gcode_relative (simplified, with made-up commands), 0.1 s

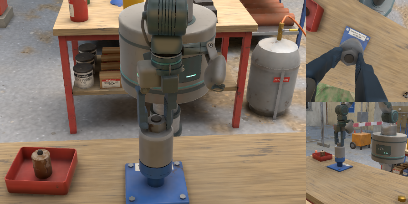R 577 -189 191, -1 0 -100, 8 100 0, 39. Camera 1311 -430 721, -82 24 -53, 28 96 0

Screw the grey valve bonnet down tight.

G91 G1 X3.7 Y-1.9 Z0.0 A0.1 B0.2 C-12.6 S29.7
